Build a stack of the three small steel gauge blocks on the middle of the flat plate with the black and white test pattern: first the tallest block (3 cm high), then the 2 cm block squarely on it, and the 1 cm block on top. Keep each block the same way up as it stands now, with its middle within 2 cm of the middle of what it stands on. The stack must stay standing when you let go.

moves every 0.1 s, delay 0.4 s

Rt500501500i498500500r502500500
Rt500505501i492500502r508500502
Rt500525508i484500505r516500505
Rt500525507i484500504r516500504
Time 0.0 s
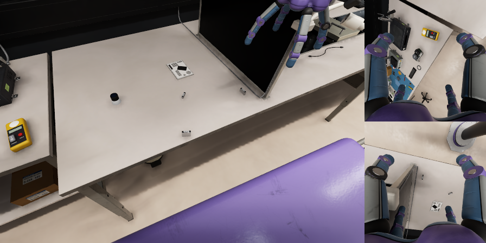C553 R578572386500600500401500513196t500390679i609500679m500609679r391500679 L356557296462582542592533518195t500610679i610500679m500390679r390500679

Rt500526506i483500504r517500504
Rt500530502i483500503r517500503
Rt500533498i483500502r517500502
Rt500533495i483500501r517500501
Rt500532491i483500500r517500500
Rt500530488i483500500r517500500
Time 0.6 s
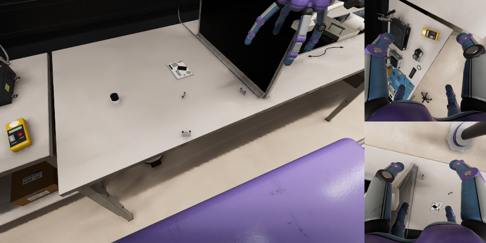C553 R578572386500600500401500513172t500418687i591500684m500609679r409500684 L356557296462582542592533518195t500610679i610500679m500390679r390500679

Rt500529485i486500499r514500499
Rt500525486i490500499r510500499
Rt500519489i493500498r507500498
Rt500516491i495500498r505500498
R498501500t500508496
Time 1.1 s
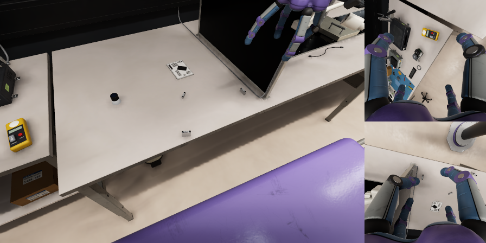C553 R578572386500600500401500513119t500471678i565500686m500609679r435500686 L356557296462582542592533518195t500610679i610500679m500390679r390500679

R491505501500499502500t500508496i497500499r503500499
R481510503501497504500t500508496i497500499r503500499
R470516505502496507500t500511488i497500499r503500499
R461520506502496509500t500511491i498500499r502500499
R454523506503495510500t500510490i498500499r502500499
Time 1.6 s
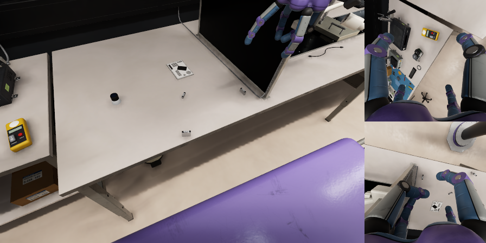C553 R577572386500600500401500513087t500503661i552500683m500609679r448500683 L356557296462582542592533518195t500610679i610500679m500390679r390500679

R451525506503495511500t500510490i498500499r502500499
R450526506504496512500t500509490i498500499r502500499
R451527506505497513500t500509489i498500499r502500499
R451528505505497514500t500508489i498500499r502500499
R451528505506498515500t500506491i498500499r502500499
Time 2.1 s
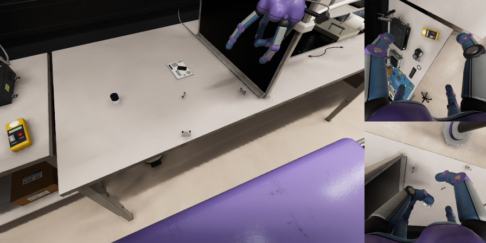C553 R563579388490599502401490507074t500517650i549500682m500609679r451500682 L356557296462582542592534518195t500610679i610500679m500390679r390500679

R451529503507499515500t500504493i498500498r502500498
R453529501508499515500t500502495
R457527499508500514500t500501496
R462525497508501513500t500501496
R469521495509503511500t500500495
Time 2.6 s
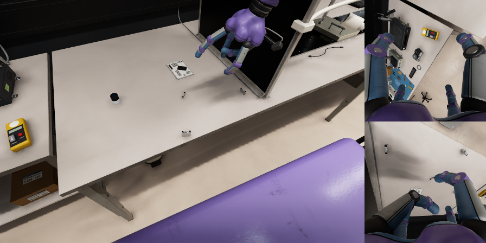C553 R534595392468594507405468499058t500532632i546500680m500609679r454500680 L356557295462582542592534518195t500610679i610500679m500390679r390500679

R475518493509504509500t500500496
R483513492508504507500
R489509492506504505500
R494508492505504503500t500500501
R500508491504504499500t500500502
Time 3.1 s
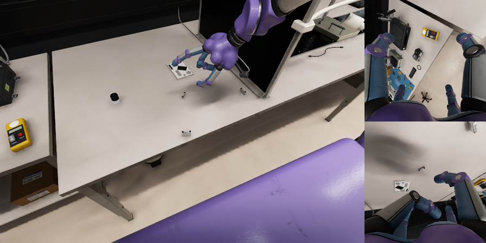C553 R513607392450585518414450494056t500534625i545500679m500609679r455500679 L356557295462582542592534518195t500610679i610500679m500390679r390500679

R502507491504504498500t500500501
R499502491504504500500t500500499
R497500492503503501500
R498499494502502501500
R500501495502502500500
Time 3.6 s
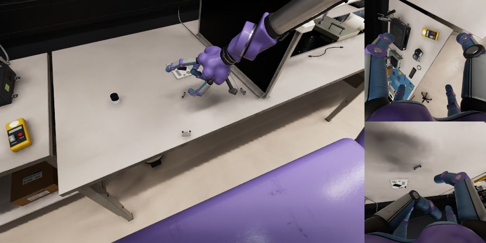C553 R507614388446578532417445494056t500534623i545500679m500609679r455500679 L356557296462582542592533518195t500610679i610500679m500390679r390500679

R502502495501502499500t500500501
R503502495501502498500t500500502
R503501495t500500501
R505501492502503498500t500500499
R509502487502505497500
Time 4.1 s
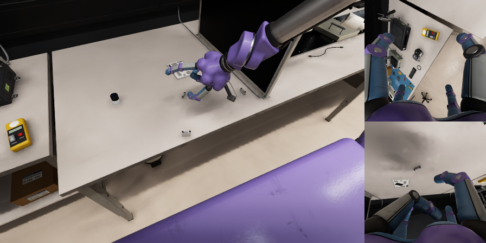C553 R506614385448576539417445496056t500534622i545500679m500609679r455500679 L356557296462582542592533518195t500610679i610500679m500390679r390500679

R513502483501506495500
R517501481500506494500
R517500480499506495500t500500501
R515500480497505497500t500500502
R512501480495503498500t500500501
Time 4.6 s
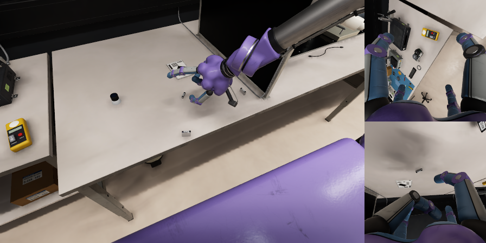C553 R509615380453577544415448499056t500534622i545500679m500609679r455500679 L356557296462582542593533518195t500610679i610500679m500390679r390500679

R506502482494501500500t500500499
R501502485494500502500
R498502486495499503500
R496503486495498504500
R493504486494497505500t500500501
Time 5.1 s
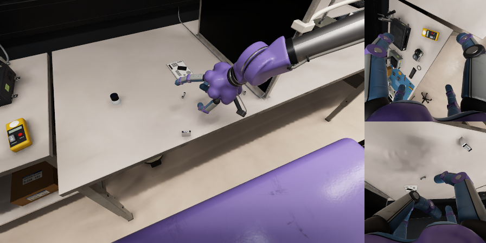C553 R517616370462581545412454508056t500534624i545500679m500609679r455500679 L356557296462582542593533518195t500610679i610500679m500390679r390500679

R490505486494496505500t500500502
R489506487494496506500t500500501
R489507487495496506500t500500499
R489507488495496506500t500500498
R488507487495495506500
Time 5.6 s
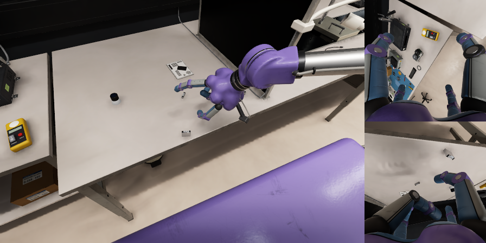C553 R515617362456583535414450510056t500534622i545500679m500609679r455500679 L356556296462582542593533518195t500610679i610500679m500390679r390500679

R488508488495495505500
R488509489496495505500t500500501
R486510488496495504500t500500502
R487510488496495505500
R489512489496495504500t500500499
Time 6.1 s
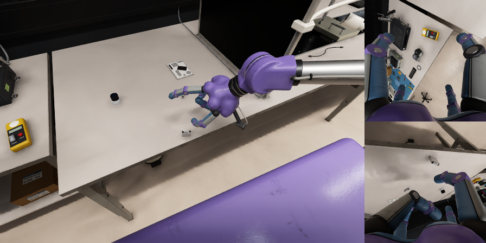C553 R509620355445580523419442509056t500535622i545500679m500609679r455500679 L356557296462582542592533518195t500610679i610500679m500390679r390500679

R489515489496494504500
R487517489496493504500
R489518492497494503500
R492518495496493502500t500500501
R493515495495493502500t500500502
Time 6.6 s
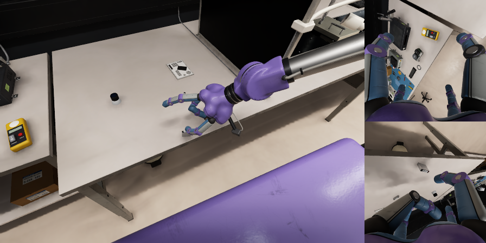C553 R503625349437577513423436507056t500535623i545500679m500609679r455500679 L356556296462582542592534518195t500610679i610500679m500390679r390500679

Rt500500501
R498506495t500500499
hold
hold
hold
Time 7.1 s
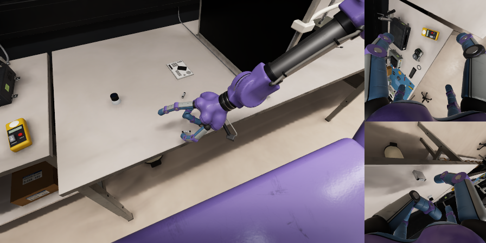C553 R499632346434575508425433503056t500535623i545500679m500609679r455500679 L356557296462582542592534518195t500610679i610500679m500390679r390500679

Rt500500501
Rt500500502
Rt500500501
R500502500t500500499
R501507499
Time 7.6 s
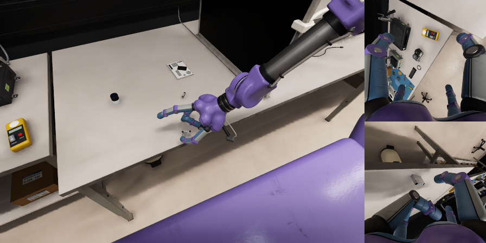C553 R498634344433574502426433503056t500535622i545500679m500609679r455500679 L356557296462582542592533518195t500610679i610500679m500390679r390500679

R502513498
R502516499
R501515499t500500501
R501512499t500500502
R501508500t500500501
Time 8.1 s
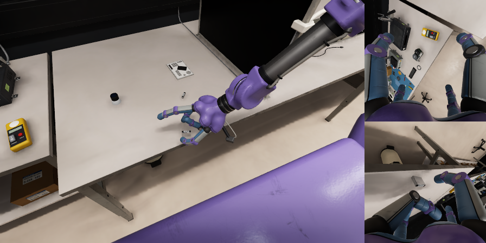C553 R498636344433574502426433503056t500535622i545500679m500609679r455500679 L356557296462582542592533518195t500610679i610500679m500390679r390500679

Rt500500498
Rt500500498
hold
hold
Rt500500501i496500501r504500501
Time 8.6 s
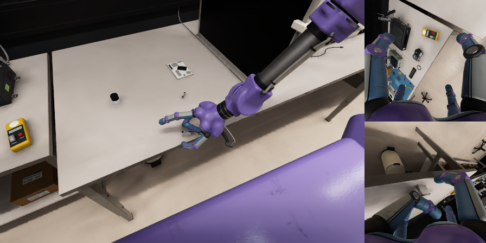C553 R498642344433574502426433503056t500535624i545500679m500609679r455500679 L356557296462582542592533518195t500610679i610500679m500390679r390500679

Rt500500503
Rt500500501i493500498r508500498
Rt500500499i491500497r509500497
Ri491500497r509500497
Ri491500497r509500497
Ri491500496r509500496
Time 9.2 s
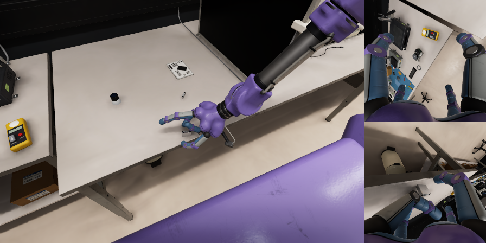C553 R499642344433574502426433503056t500535623i542500679m500609679r458500679 L356557296462582542592533518195t500610679i610500679m500390679r390500679

Rt500500501i491500496r509500496
Rt500500502i492500496r508500496
Rt500500501i492500496r508500496
Rt500500499i492500496r508500496
Ri492500495r508500495
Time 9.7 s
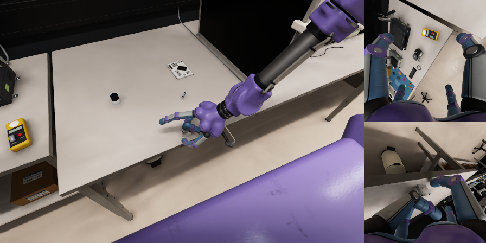C553 R499642344433574502426433503055t500535622i529500675m500609679r471500675 L356557296462582542592533518195t500610679i610500679m500390679r390500679

Ri492500495r508500495
Ri492500495r508500495
Rt500500501i493500495r507500495
Rt500500502i493500495r507500495
Rt500500501i493500495r507500495
